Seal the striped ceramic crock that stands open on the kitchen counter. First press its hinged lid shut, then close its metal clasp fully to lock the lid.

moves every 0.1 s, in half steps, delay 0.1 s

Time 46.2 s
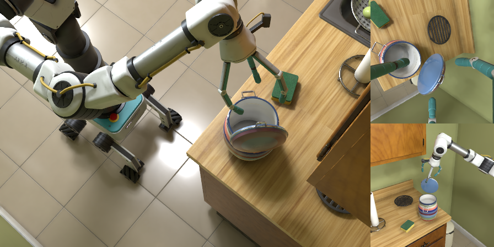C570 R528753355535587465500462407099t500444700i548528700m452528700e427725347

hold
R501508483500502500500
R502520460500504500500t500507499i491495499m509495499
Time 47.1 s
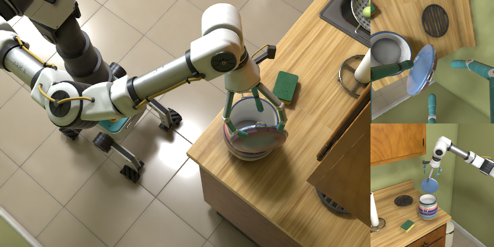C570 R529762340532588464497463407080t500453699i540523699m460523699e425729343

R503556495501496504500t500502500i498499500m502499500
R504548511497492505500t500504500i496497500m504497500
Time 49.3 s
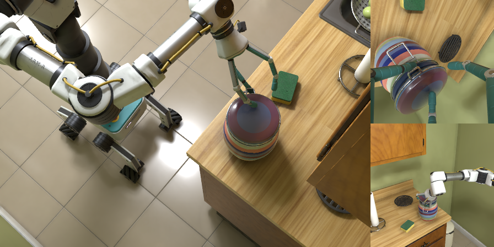C570 R532794374547571447547429447068t500460699i535520700m465520699e433743351

R499504503
R499504503
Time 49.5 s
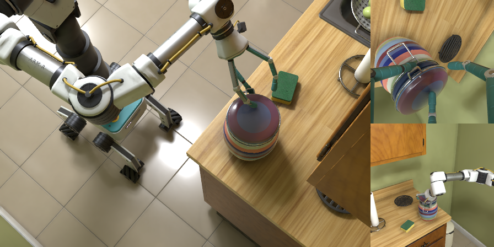C570 R532795374547571447547429447068t500460699i535520700m465520699e433743351

R499504503
R499504503
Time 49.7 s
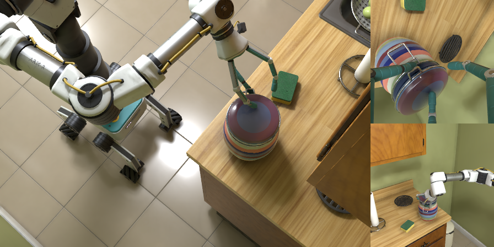C570 R532795374547571447547429447068t500459699i535520700m465520699e433743351

R501506502t500501501
R501508504
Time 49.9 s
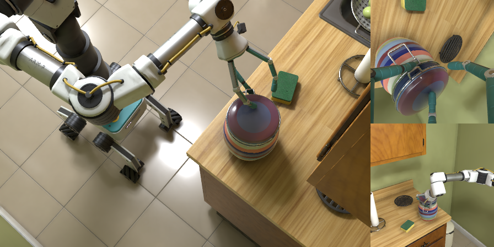C570 R532796374547571447547429447068t500459699i535520700m465520699e432743351

hold
Rt500500499
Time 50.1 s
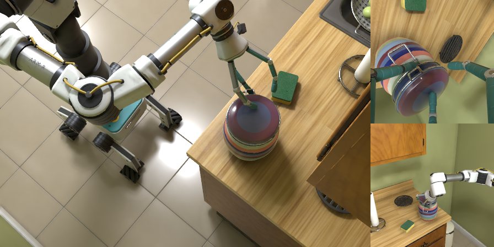C570 R532796374547571447547429447068t500460700i535520700m465522699e433744351

Rm500497501
Rt500499500m501496501
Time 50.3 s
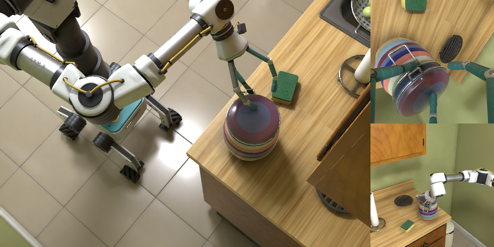C570 R532796374547571447547429447069t500460699i535520700m464523699e433744351

hold
R500502500m501495500
R494498506m501494500
R485492517
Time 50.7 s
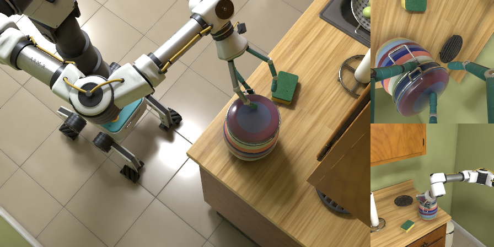C570 R532796374547570447547429447070t500459700i535520700m464523700e433744352

R473488534m501493500e499484498
R459486551503500501500e504474505
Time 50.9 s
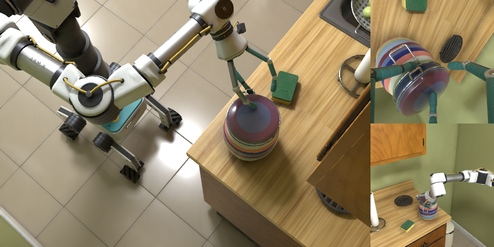C570 R531796375547571447547429447069t500459700i535520700m465522700e433744351

R452494559m501498500e504478505
R449506564503500503500m500503500e507480508
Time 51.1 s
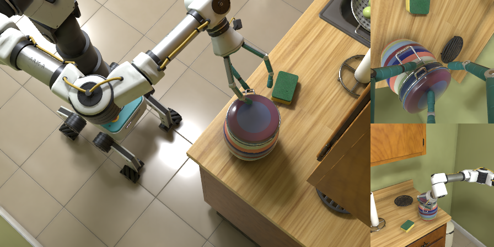C570 R528795378547571447547429447067t500459700i535520700m465517700e433742352

R452526561506500505500e506484513
R460548553507502508500m499503500e511498513
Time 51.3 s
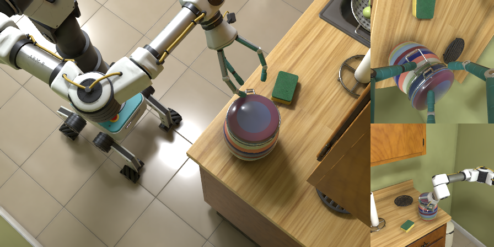C570 R524795383547571448547430446067t500459700i535520700m466518700e433740352

R468560546509502510500
R473574540509500510500
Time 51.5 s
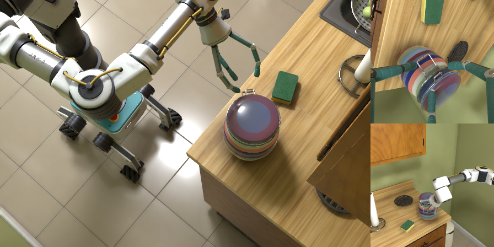C570 R521798388546573449548432445068t500459700i535520700m465520700e434739353

R479566534509500508500
R483556526508500506500
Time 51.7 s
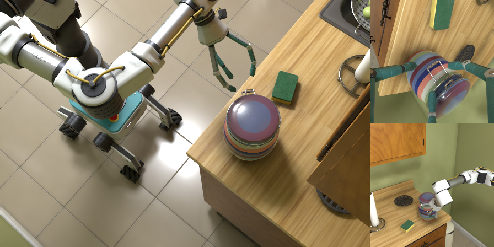C570 R518805391543576451550435443068t500459700i535520700m465520700e435741354

R488540521506500505500
hold
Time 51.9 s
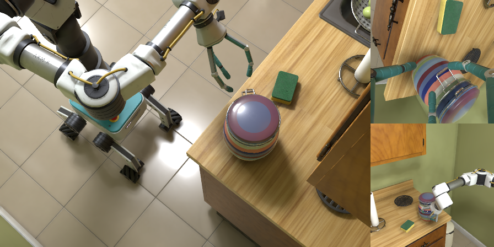C570 R516810393542577453551437442068t500459700i535520700m465520700e435744355

hold
hold
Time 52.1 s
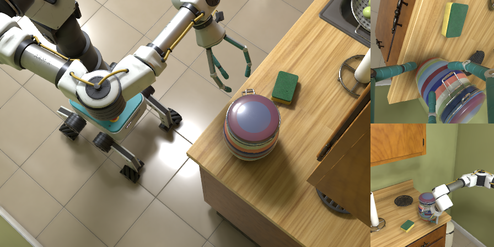C570 R516813394541578454552438441068t500459700i535520700m465520700e435745355

hold
hold
hold
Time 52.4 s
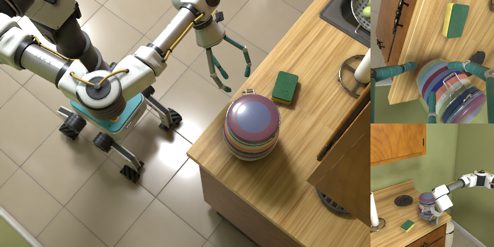C570 R515813395541579454552438441068t500459700i535520700m465520700e435746355

hold
hold
R499498503
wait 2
Rt500506501i498499501m502499501
Rt500534505i493498506m506496507
Rt500567500i476491511m522487512
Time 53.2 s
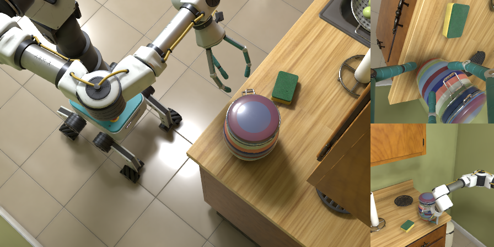C570 R515813394541579454552438441067t500461700i534520700m465520700e435746355

Rt500590483i468488510m529482510
Rt500581467i470488505m528483504
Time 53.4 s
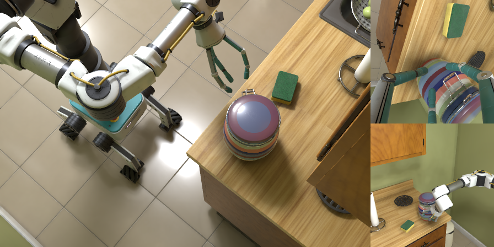C570 R515813394541579454552438441032t500498705i527518708m472516708e435746355

Rt500545475
Rm506496500
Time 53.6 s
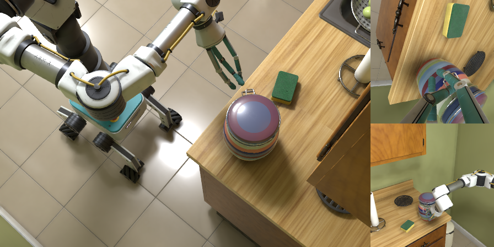C570 R515813394541579454552438441041t500561686i505510713m492503713e435746355

Rt500498502i496497498m502500499
Rt500475517i497495491m501502490
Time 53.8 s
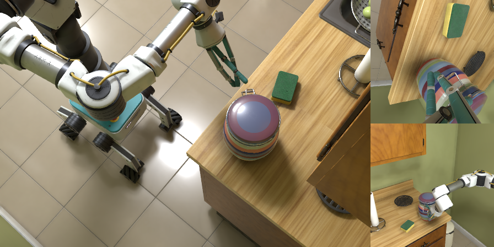C570 R515813394541579454552438441046t500576675i500509713m497498713e435746355

Rt500454523i506497466m497505468
Rt500442518i513500443m491510446
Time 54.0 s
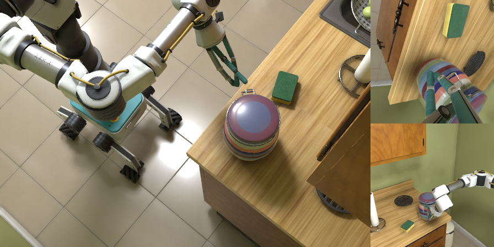C570 R515813394541579454552438441040t500568682i498507711m499496709e435746355

Rt500451508i511500446m486513450
Rt500473503i510503469m487511472
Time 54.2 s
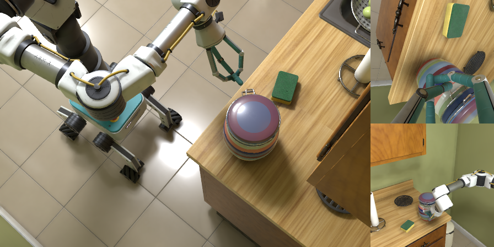C570 R515813394541579454552438441015t500532697i503505679m499496675e435746355

Rt500486503i503503489
Rt500495500i504502497m498502497
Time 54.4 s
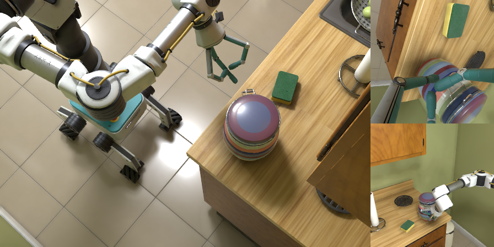C570 R515813394541579454552438441007t500505700i509506649m489506649e435746355

hold
R506504494
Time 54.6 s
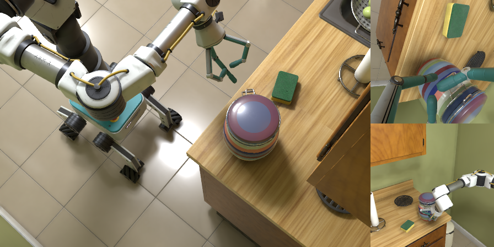C570 R515813394541579454552438441010t500505699i513508647m487507647e435746355

R516514478
R526524464
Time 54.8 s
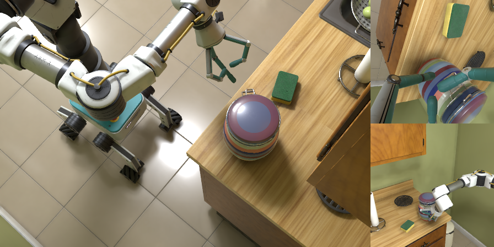C570 R516813394541579454552438441008t500500700i513508646m487508646e435746355

R532526456
R535522458
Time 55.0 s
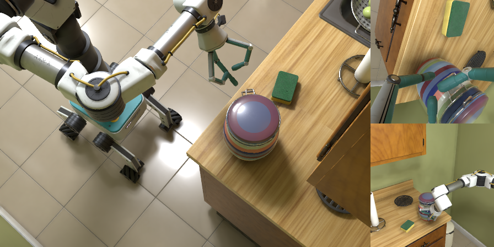C570 R518815392541579454552438441008t500500700i513508646m487508646e435746354

R535514459500498500500
R530502469
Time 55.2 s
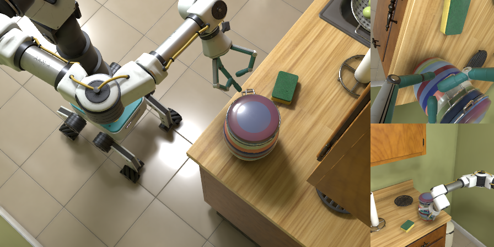C570 R521817388541579454552438441008t500500700i513508646m487508646e434747354

R523486480
R515472495
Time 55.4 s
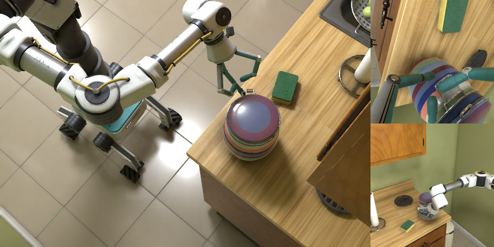C570 R523818384541579454553439441008t500500700i513508646m487508646e434748353

R508460506
R502456512
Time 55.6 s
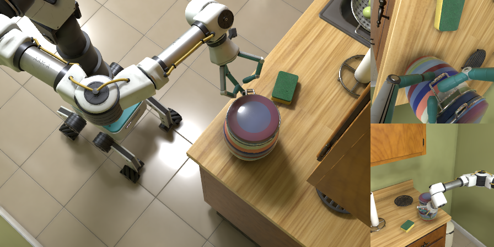C570 R525817383541579454553439441008t500500700i513508646m487508646e434747353

R500454513
R499454509
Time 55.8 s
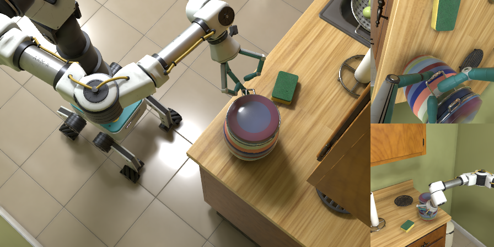C570 R525814384541579454553439441010t500497701i513508646m487508646e434745353

R498454507t500503499
R498456507
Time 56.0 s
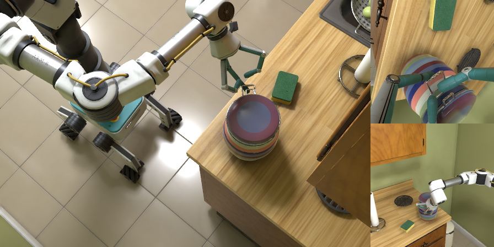C570 R525810385541579454553438441009t500499700i513508646m487508646e434743354

R500460506
R499464504
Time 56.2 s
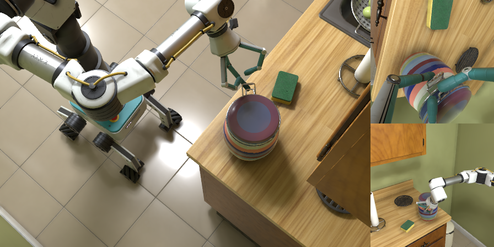C570 R525806385541579454552438441008t500500700i513508646m487508646e434741354

R500468500e499492496
R499472496
